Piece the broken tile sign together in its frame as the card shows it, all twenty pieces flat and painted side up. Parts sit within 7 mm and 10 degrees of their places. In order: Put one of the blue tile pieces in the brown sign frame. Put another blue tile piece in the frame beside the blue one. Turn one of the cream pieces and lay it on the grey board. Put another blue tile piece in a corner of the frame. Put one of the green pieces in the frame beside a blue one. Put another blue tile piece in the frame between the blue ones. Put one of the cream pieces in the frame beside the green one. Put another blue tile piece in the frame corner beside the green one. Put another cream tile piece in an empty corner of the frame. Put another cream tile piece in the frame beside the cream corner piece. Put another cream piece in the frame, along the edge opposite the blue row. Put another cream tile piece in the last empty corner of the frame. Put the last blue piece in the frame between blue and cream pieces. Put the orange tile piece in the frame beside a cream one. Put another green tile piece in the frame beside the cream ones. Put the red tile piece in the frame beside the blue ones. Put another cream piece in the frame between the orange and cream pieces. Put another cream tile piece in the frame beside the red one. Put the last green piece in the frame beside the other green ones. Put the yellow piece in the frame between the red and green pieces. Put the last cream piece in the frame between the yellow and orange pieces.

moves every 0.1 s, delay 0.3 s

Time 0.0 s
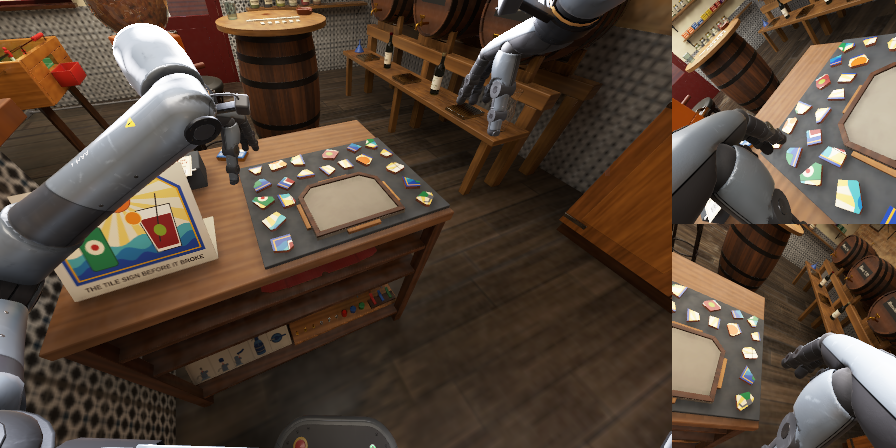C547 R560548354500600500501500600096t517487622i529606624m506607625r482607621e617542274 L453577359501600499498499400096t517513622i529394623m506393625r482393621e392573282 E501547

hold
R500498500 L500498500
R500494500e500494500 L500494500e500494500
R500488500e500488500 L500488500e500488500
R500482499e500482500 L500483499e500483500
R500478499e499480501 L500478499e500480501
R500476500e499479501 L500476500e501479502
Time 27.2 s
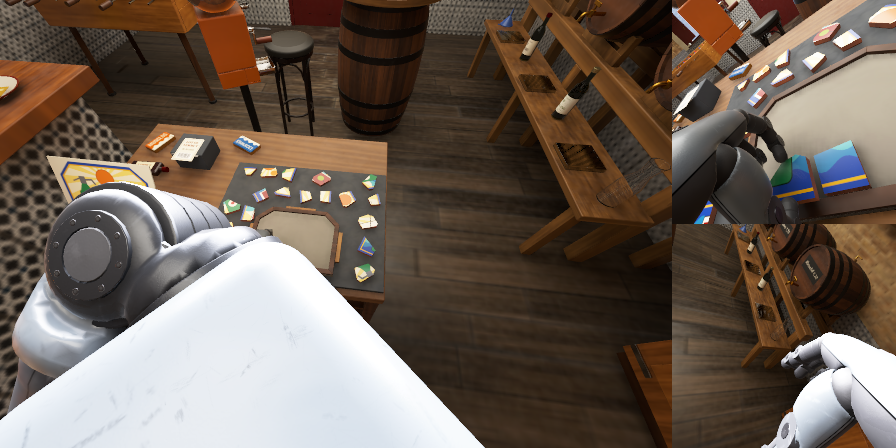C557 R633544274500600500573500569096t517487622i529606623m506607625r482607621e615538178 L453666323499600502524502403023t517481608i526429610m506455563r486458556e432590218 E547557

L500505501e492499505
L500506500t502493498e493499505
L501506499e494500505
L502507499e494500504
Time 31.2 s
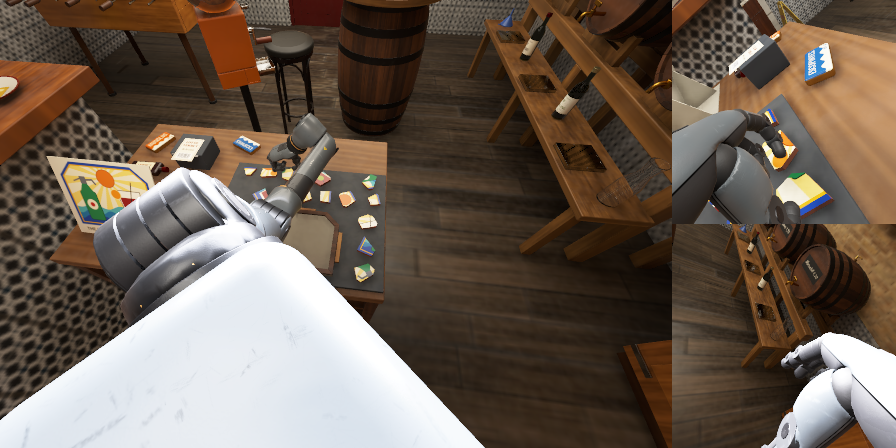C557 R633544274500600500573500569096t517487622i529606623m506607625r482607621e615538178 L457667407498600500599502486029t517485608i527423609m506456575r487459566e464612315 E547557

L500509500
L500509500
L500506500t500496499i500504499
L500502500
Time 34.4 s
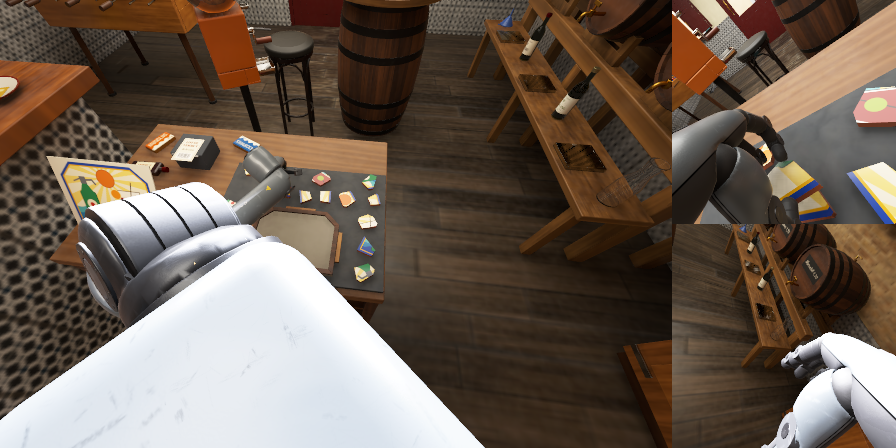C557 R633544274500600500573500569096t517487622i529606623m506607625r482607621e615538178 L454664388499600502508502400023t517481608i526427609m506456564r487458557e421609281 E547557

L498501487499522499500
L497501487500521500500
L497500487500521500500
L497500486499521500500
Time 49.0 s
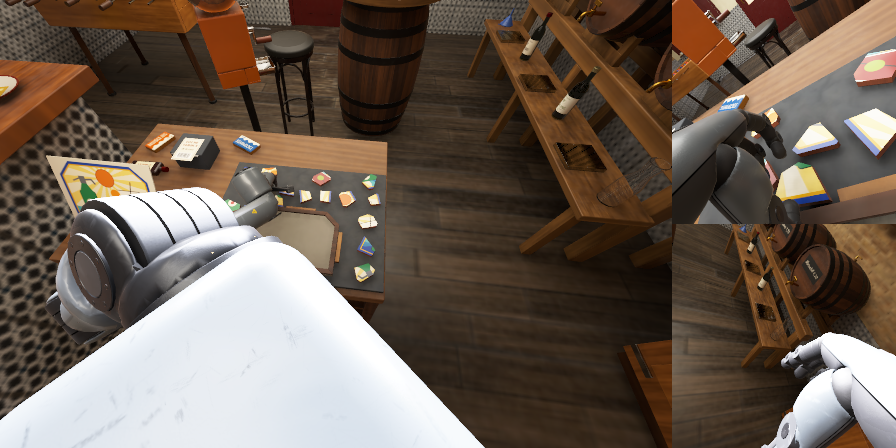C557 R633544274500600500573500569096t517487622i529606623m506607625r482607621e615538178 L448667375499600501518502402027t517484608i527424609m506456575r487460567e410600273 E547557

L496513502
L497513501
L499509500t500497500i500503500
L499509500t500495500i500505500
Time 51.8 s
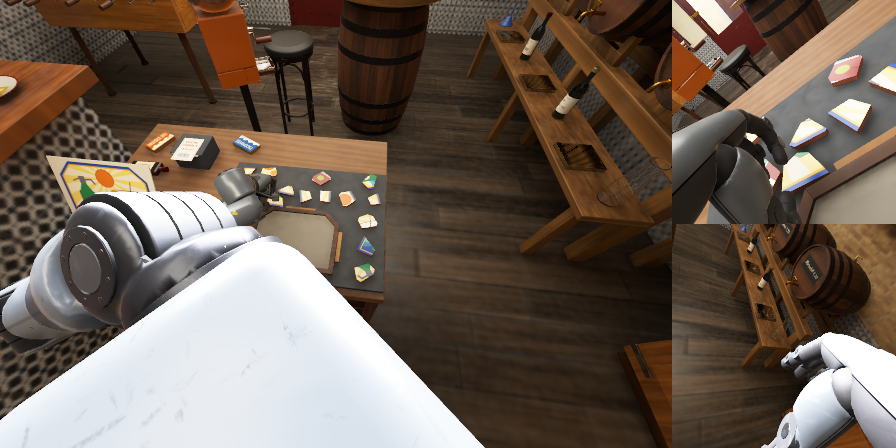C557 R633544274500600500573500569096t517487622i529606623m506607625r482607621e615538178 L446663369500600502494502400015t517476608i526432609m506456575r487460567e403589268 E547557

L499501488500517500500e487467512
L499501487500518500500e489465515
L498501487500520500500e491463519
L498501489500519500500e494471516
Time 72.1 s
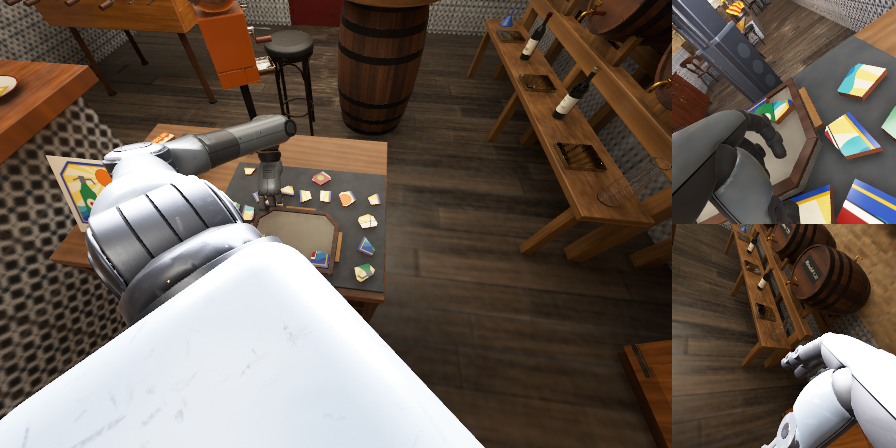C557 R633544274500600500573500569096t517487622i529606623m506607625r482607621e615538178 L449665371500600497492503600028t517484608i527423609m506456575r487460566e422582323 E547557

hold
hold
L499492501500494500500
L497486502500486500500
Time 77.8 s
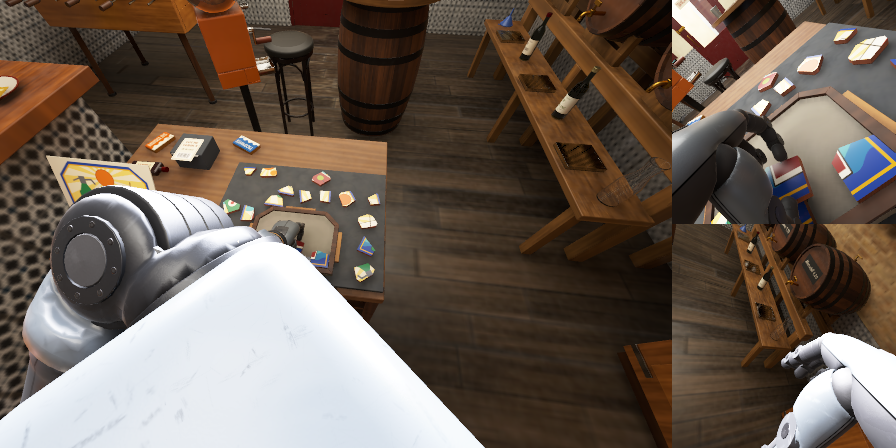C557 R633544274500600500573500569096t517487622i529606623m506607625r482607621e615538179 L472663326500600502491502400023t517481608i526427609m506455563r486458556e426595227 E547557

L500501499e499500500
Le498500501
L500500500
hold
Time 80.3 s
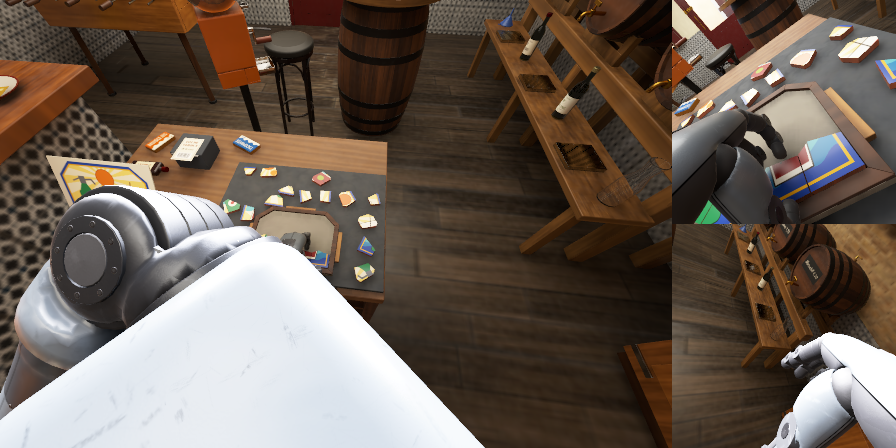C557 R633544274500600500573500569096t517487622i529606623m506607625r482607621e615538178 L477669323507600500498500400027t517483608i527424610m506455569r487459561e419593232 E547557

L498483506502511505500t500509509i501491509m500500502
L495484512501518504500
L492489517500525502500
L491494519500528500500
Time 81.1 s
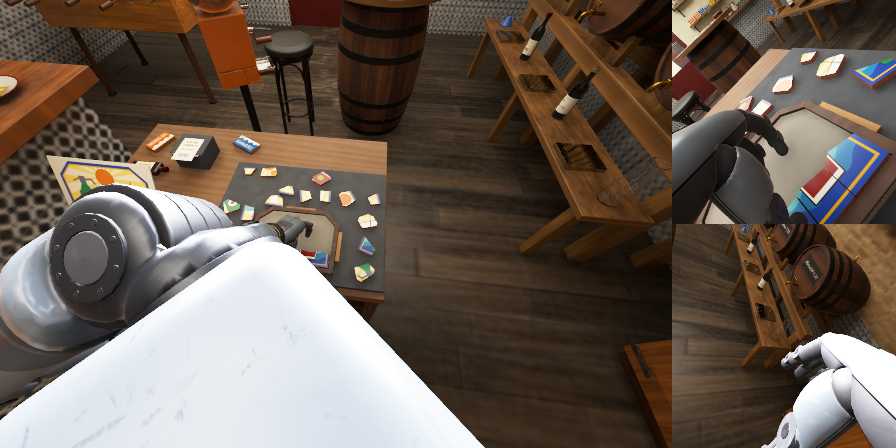C557 R633544274500600500573500569096t517487622i529606623m506607625r482607621e615538178 L473661330501600501458502409040t517492617i527415618m506456575r487460566e402582249 E547557

L490500521500523500500e495470542
L490500520500521500500e500481530
L491500518500518500500e502484527
L491500517500516500500e504483529
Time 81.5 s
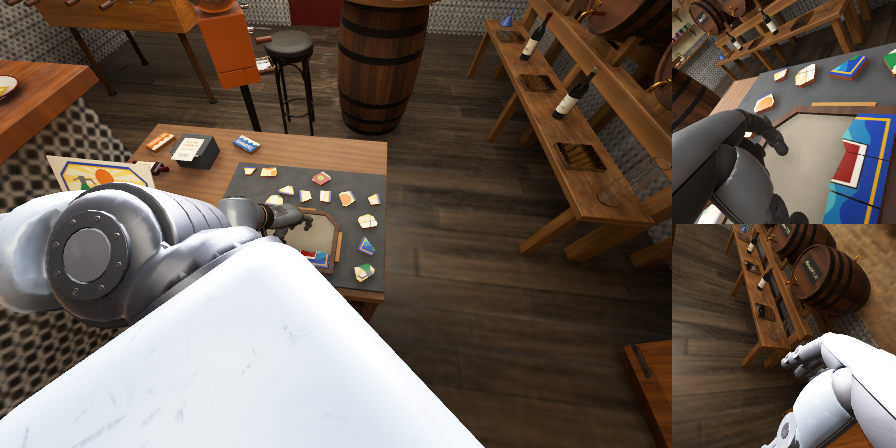C557 R633544274500600500573500569096t517487622i529606623m506607625r482607621e615538178 L468661339500600501427501432040t517492617i527415619m506456575r487460566e393565274 E547557

L491500517500515500500e506484529
L492501517500514500500e507484528
L492500518500514501500e507497521
L491499520499514501500e503515506
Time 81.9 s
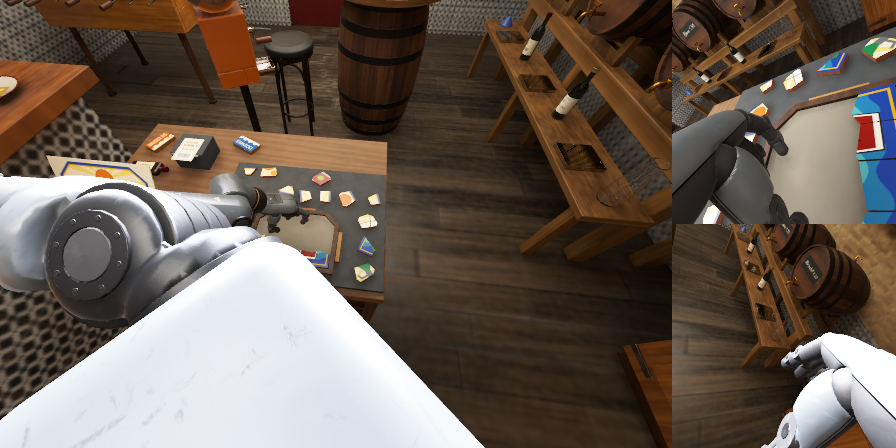C557 R633544274500600500573500569096t517487622i529606623m506607625r482607621e615538178 L464661348501600501411502454040t517492617i527415619m506456575r487460566e394557287 E547557

L491498520499514500500e502523500
L490498520500513500500e504520504
L489499521500511500500
L490500521500510500500
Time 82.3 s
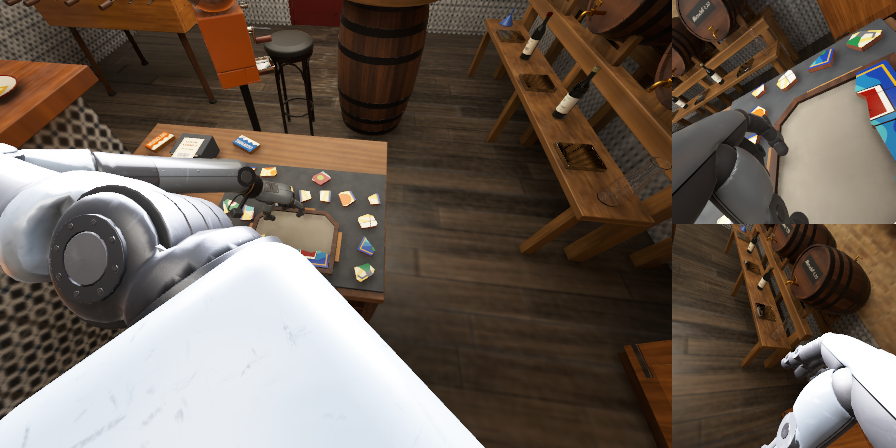C557 R633544274500600500573500569096t517487622i529606623m506607625r482607621e615538178 L460660356501600501404501473040t517492617i527415619m506456575r487460566e396556295 E547557

L490500521500508500500
L490499521500507500500
L490501521500505501500
L489504521500504501500
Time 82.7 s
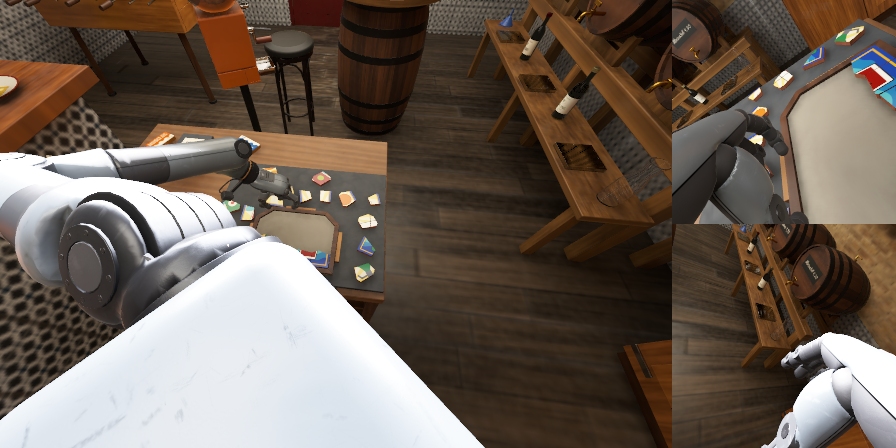C557 R633544274500600500573500569096t517487622i529606623m506607625r482607621e615538178 L456661364502600501401502489040t517492617i527415619m506456575r487460566e398565298 E547557

L490505519500503500500e509507513
L491505517500502500500
L493504514
L496503508
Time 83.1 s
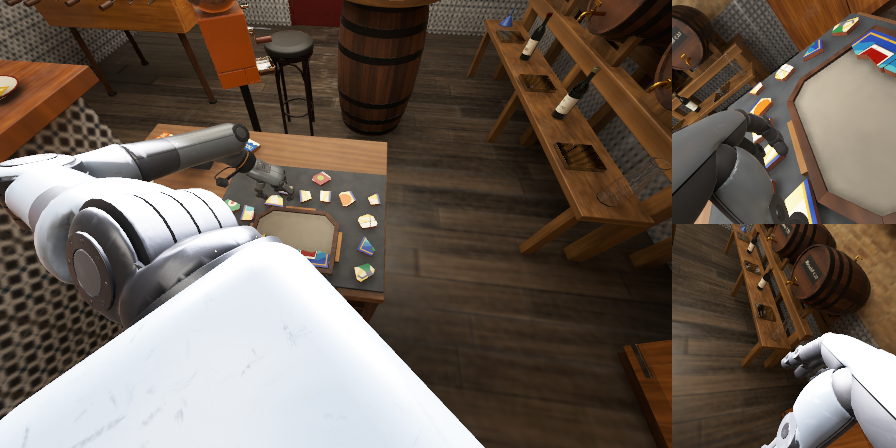C557 R633544274500600500573500569096t517487622i529606623m506607625r482607621e615538178 L452662373502600500400502497040t517492617i527415619m506456575r487460566e402570303 E547557

L498501503
hold
L500500500
hold
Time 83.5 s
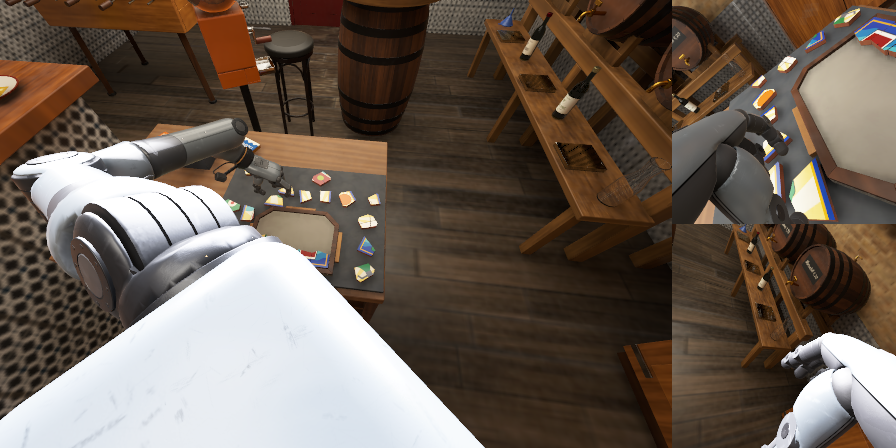C557 R633544274500600500573500569096t517487622i529606623m506607625r482607621e615538178 L449664378502600500400502498040t517492617i527415619m506456575r487460566e405573307 E547557

L500501500
L499506499
L497513499
L497514499
L498512500
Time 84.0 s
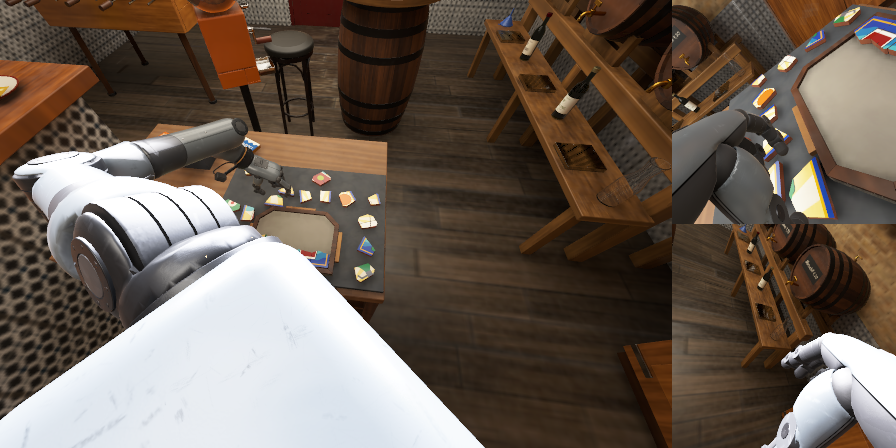C557 R633544274500600500573500569096t517487622i529606623m506607625r482607621e615538178 L449664378502600500400502498040t517492617i527415619m506456575r487460566e405573307 E547557

L499509500
L499506500
L498503500
L495501501
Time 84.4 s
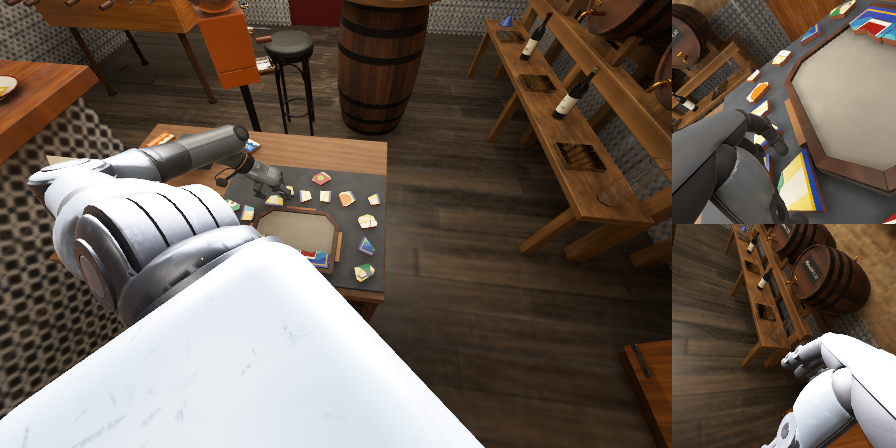C557 R633544274500600500573500569096t517487622i529606623m506607625r482607621e615538178 L449669377502600500400502498040t517492617i527415619m506456575r487460566e407577307 E547557

L491500502
L488499502
L486499502
L485500503
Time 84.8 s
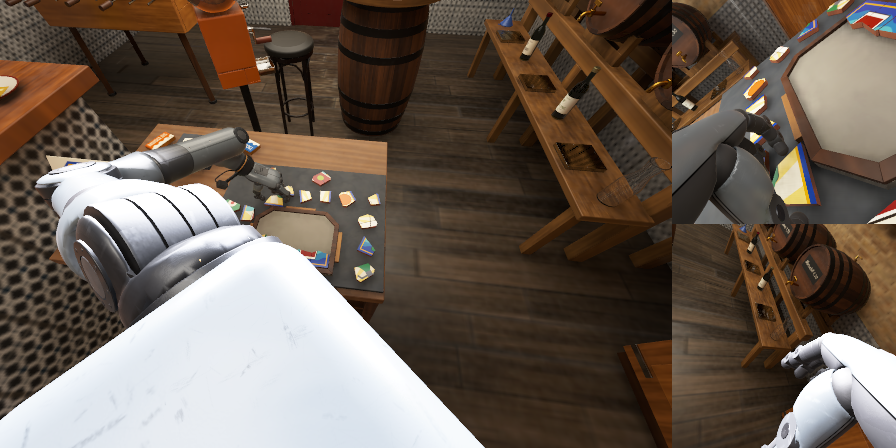C557 R633544274500600500573500569096t517487622i529606623m506607625r482607621e615538178 L447671378502600500400502498040t517492617i527415619m506456575r487460566e407578307 E547557

L486500503
L488500502
L491500501
L495499501
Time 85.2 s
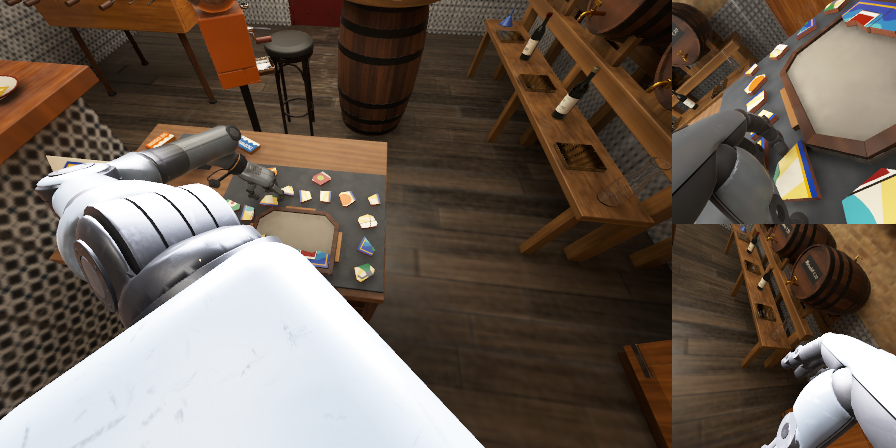C557 R633544274500600500573500569096t517487622i529606623m506607625r482607621e615538178 L442671379502600500400502498040t517492617i527415619m506456575r487460566e407579307 E547557

L498498500
L501495500
L503490499
L503485499t500498497i500502497e494487499
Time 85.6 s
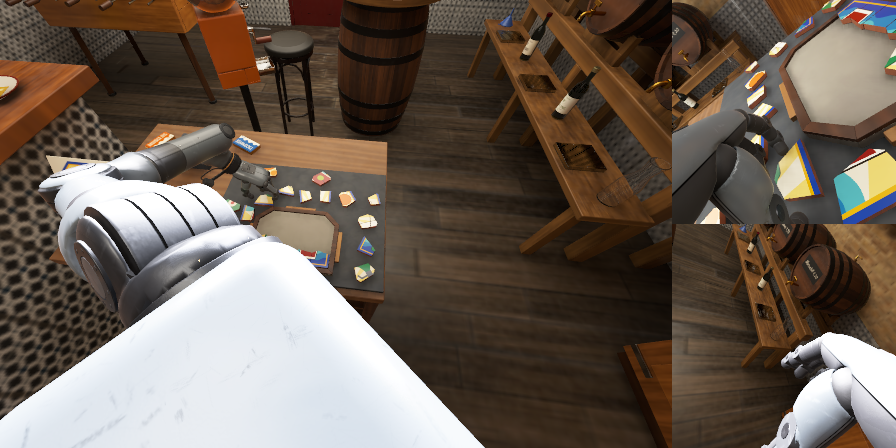C557 R633544274500600500573500569096t517487622i529606623m506607625r482607621e615538178 L438671379502600500400502498040t517492617i527415619m506456575r487460566e408579307 E547557

L501484499500505500500t501495493i500505493
L500486500501512500500t500495493i500505493
L500492500500520500500t500495494i500505494
L499497500500525501500t500499500i500501500
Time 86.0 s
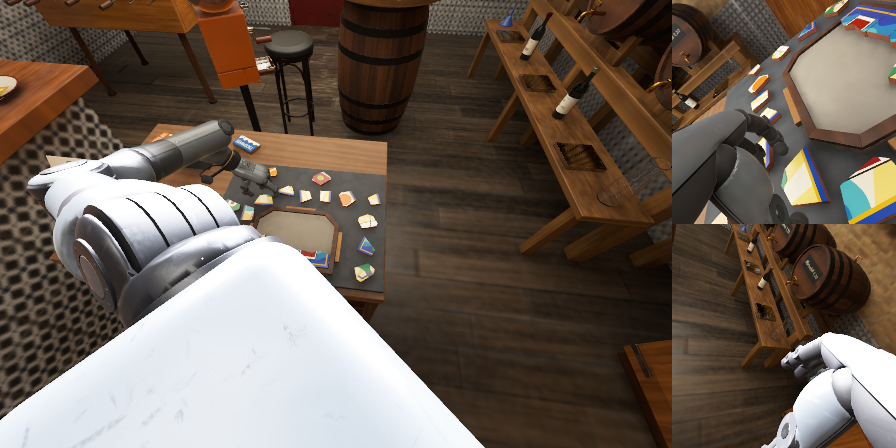C557 R633544274500600500573500569096t517487622i529606623m506607625r482607621e615538178 L438667379502600500400502498040t517492616i527415618m506456575r487460566e406576307 E547557

L499499500500528501500t500497500i500503500m500500499r500500499
L499500499500529501500t499500500i500500499m500500501r500500501
L500500499500529500500t500497499i500503498m500500499r500500499
L500500499499528501500t500495498i500504498m500500497r500500497
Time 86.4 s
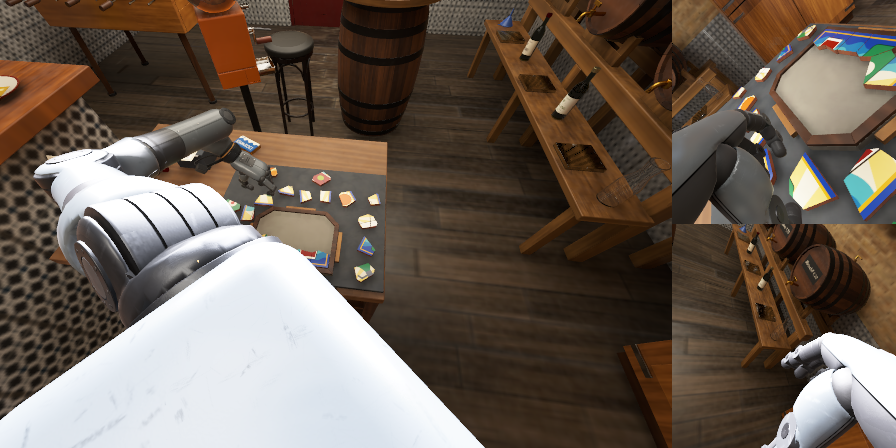C557 R633544274500600500573500569096t517487622i529606623m506607625r482607621e615538178 L438663379502600500403502525031t517486609i527422611m506456575r487460566e409575311 E547557

L499500499499528501500t501494499i500505499r500500497
L499501499500528501500t500501499i500500499m500500501r500500501
L500504499500528501500t500502499e514501513
L500508499500528501500e515502513
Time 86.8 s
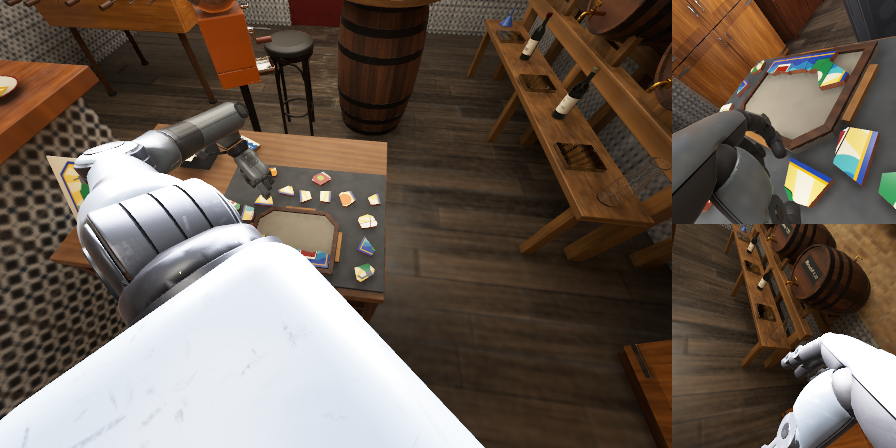C557 R633544274500600500573500569096t517487622i529606623m506607625r482607621e615538178 L438663378502600499423502563027t517484609i527424610m506456574r487460566e416578319 E547557

L499509500500526501500
L500508499500524501500
L500506499500518501500
L500504499500511500500
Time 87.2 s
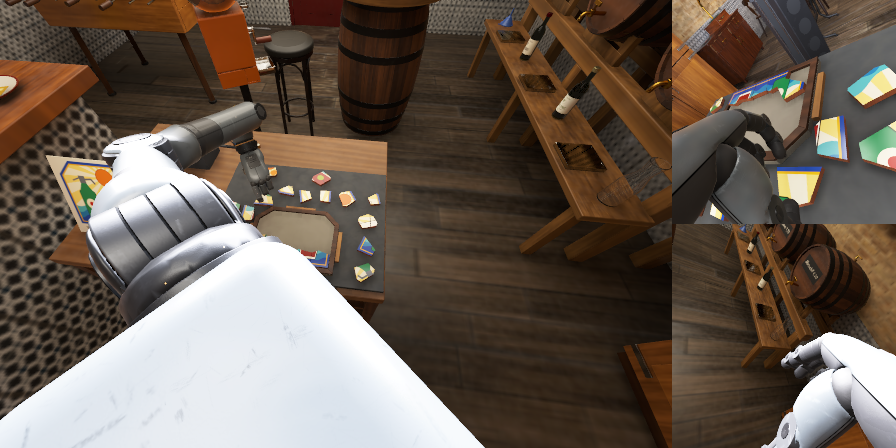C557 R633544274500600500573500569096t517487622i529606623m506607625r482607621e615538178 L438665378501600498456502590027t517483608i527424609m506456574r487460566e422579325 E547557

L500502499500505500500
hold
hold
L503502499500497500500
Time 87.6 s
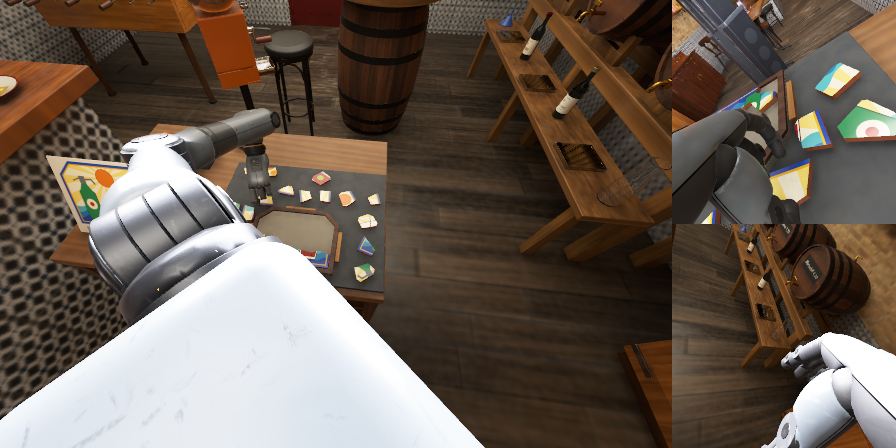C557 R633544274500600500573500569096t517487622i529606623m506607625r482607621e615538178 L438667378501600498482502598027t517483608i527424609m506456575r487460566e426580327 E547557

L505503497500495500500
L504503497500495500500
L503503498500496500500
L502505499
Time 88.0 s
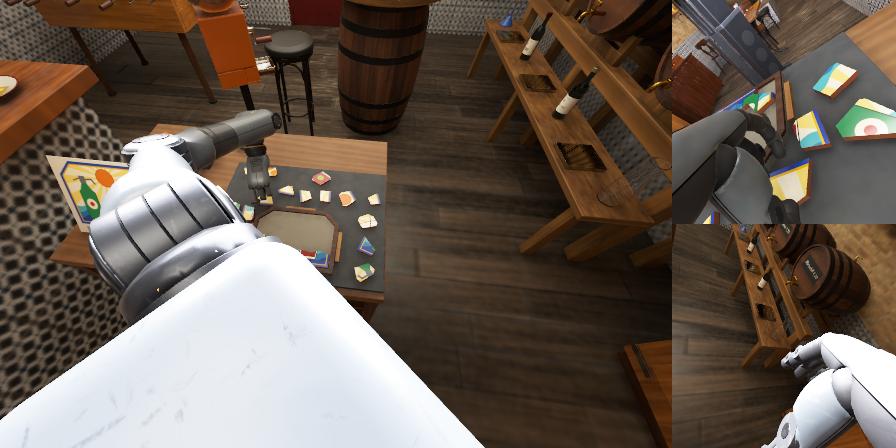C557 R633544274500600500573500569096t517487622i529606623m506607625r482607621e615538178 L439668378501600498482502598027t517483608i527424609m506456575r487460566e426581327 E547557

L501508500500499500500
L500509500
L500508500t500497500i500503500
L500504500t500495500i500505500
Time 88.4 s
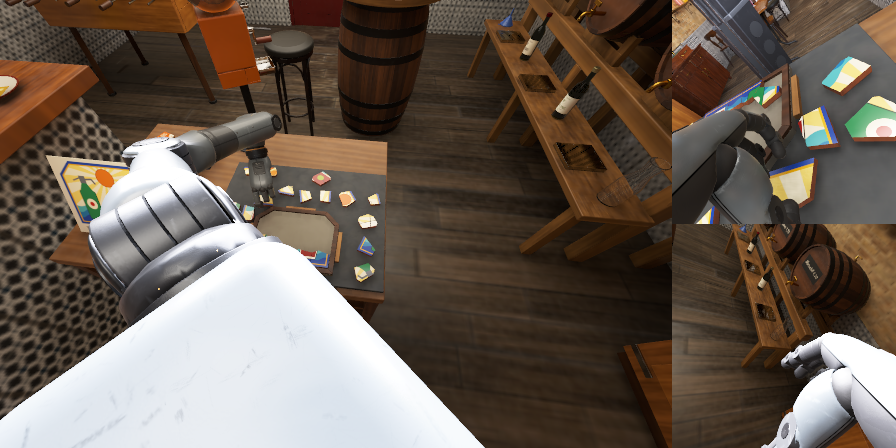C557 R633544274500600500573500569096t517487622i529606623m506607625r482607621e615538179 L440670377501600498476502597027t517483608i527424609m506456575r487460566e426582326 E547557

hold
Lt500496500i500505500
Lt500500499i500501500
Lt501498499i500503499m500500498r500500498
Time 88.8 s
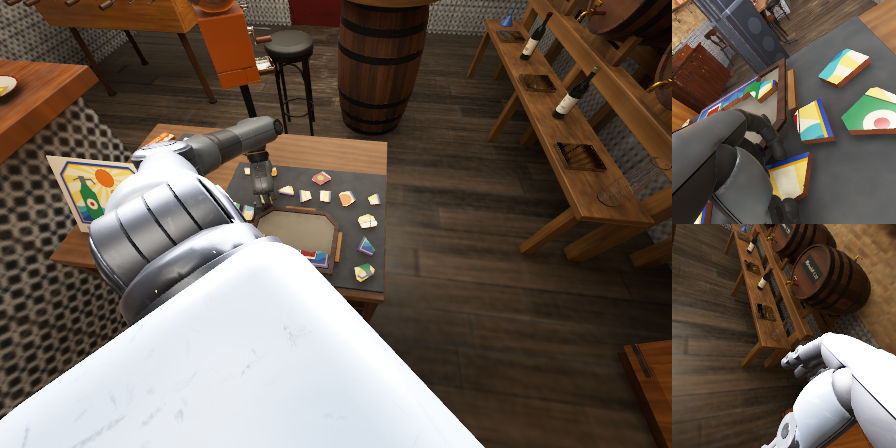C557 R633544274500600500573500569096t517487622i529606623m506607625r482607621e615538178 L440673377501600498476502597024t517481608i526426609m506456575r487460566e428584326 E547557

Lt501495499i500505498m500500497r500500497
hold
Lt501493499i500507498m500500497r500500497
Lm500500497r500500497
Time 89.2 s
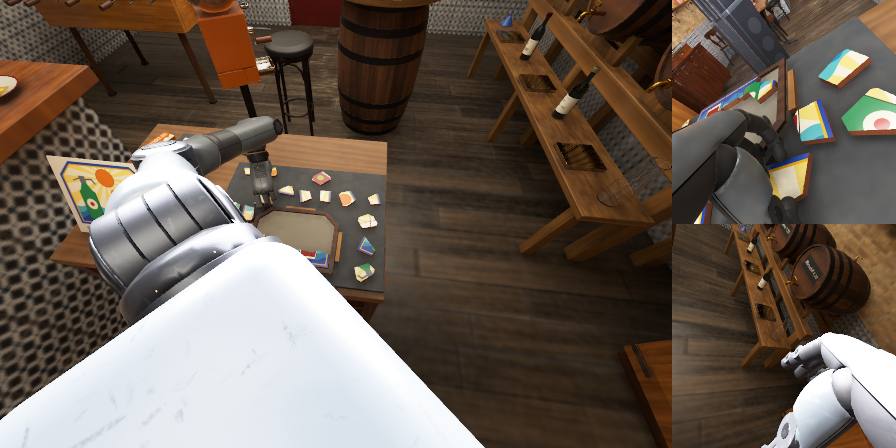C557 R633544274500600500573500569096t517487622i529606623m506607625r482607621e615538179 L440673377500600498476502597023t517481608i526428609m506456574r487460566e428584326 E547557

L500499500m500500497
L500494500t501493498m500500497r500500497
L500487499500501500500
L501481496500507500500m500500497r500499497
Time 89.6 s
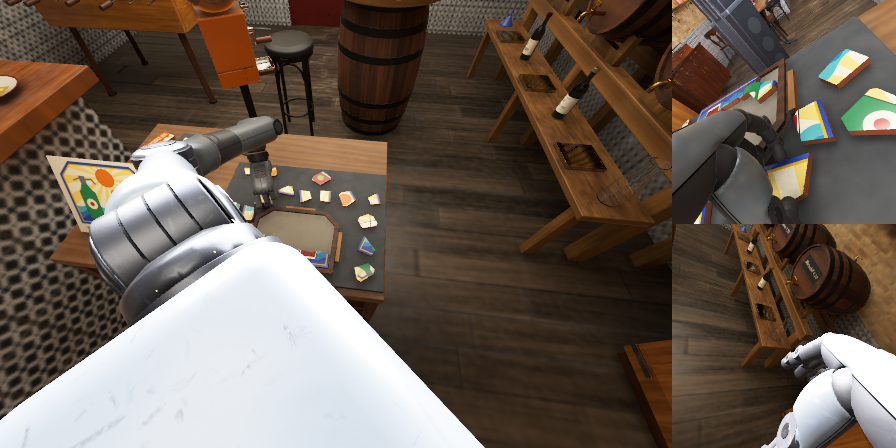C557 R633544274500600500573500569096t517487622i529606623m506607625r482607621e615538179 L440673377500600498476502597022t517481608i526428609m506456570r487460562e427584326 E547557

L501480490500514500500
L502485484500522500500
L503490480500529500500m500500497r500499498
L503496478499532501500
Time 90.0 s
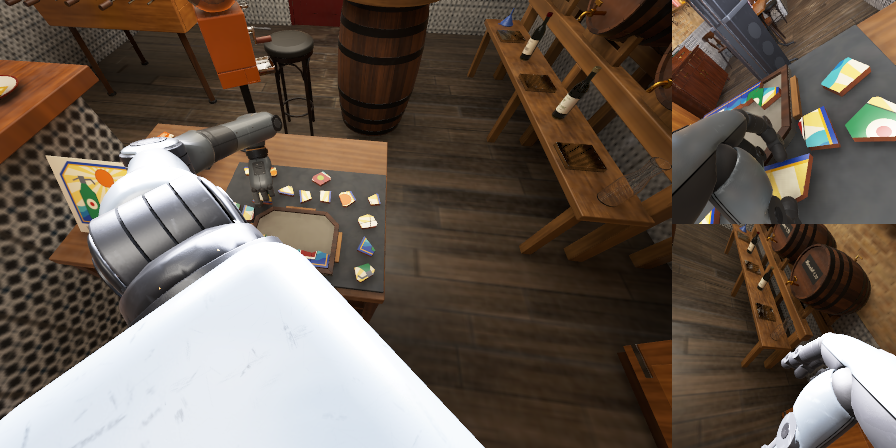C557 R633544274500600500573500569096t517487622i529606623m506607625r482607621e615538178 L440668376500600498480502598022t517481608i526428609m506456567r487460559e424581325 E547557

L503499478499532501500
L503500478499532500500
L503500478499532500500
L503501478500531500500
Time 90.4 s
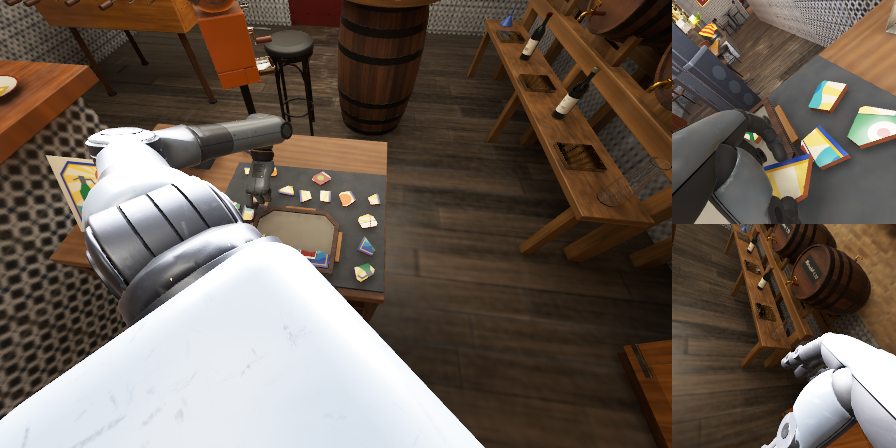C557 R633544274500600500573500569096t517487622i529606623m506607625r482607621e615538179 L441663369500600499519501598022t517481608i526428609m506456564r487458557e418574323 E547557

L503501478500531501500
L503500479500532501500
L503500479499531500500
L502503480499529500500e499479503
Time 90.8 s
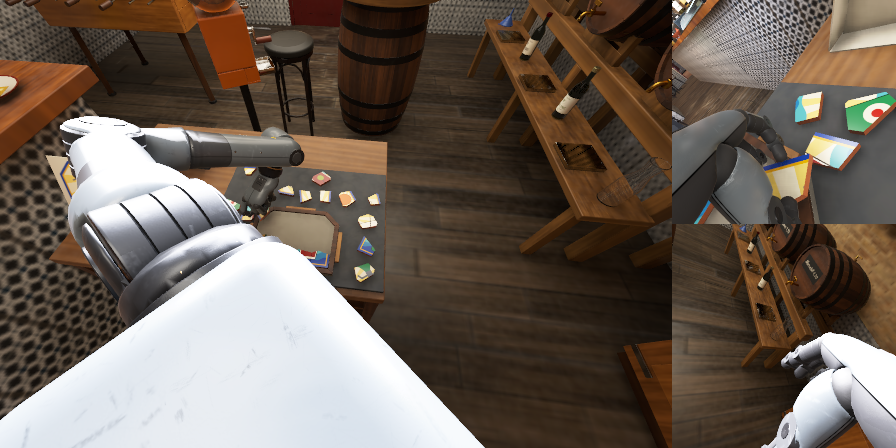C557 R633544274500600500573500569096t517487622i529606623m506607625r482607621e615538178 L442663359499600499562502578022t517481608i526428609m506456563r487458556e414568321 E547557

L502505482500526500500e506474510
L501504487500518500500e510476513
Re500501501 L500503492500511500500e508483509
L500502497500505500500e504492506
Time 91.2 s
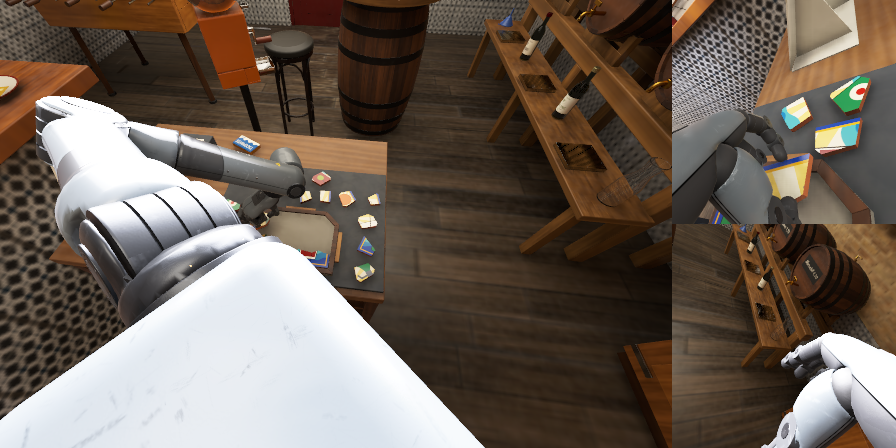C557 R633544274500600500573500569096t517487622i529606623m506607625r482607621e615538179 L444664351498600499591502542022t517481608i526428609m506456563r487458556e412560321 E547557

L500500499e502497503
Le500499500
hold
hold
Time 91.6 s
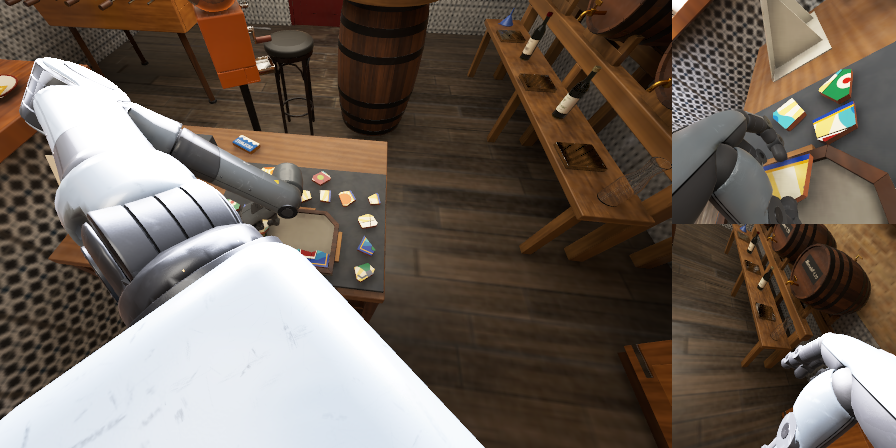C557 R633543274500600500573500569096t517487622i529606623m506607625r482607621e615537179 L444665347498600500597502523022t517481608i526428609m506456563r487458556e415552325 E547557

L500500503
L500502506500499500500e502501503
L501504505e504503504
L501506502500499500500e503504502
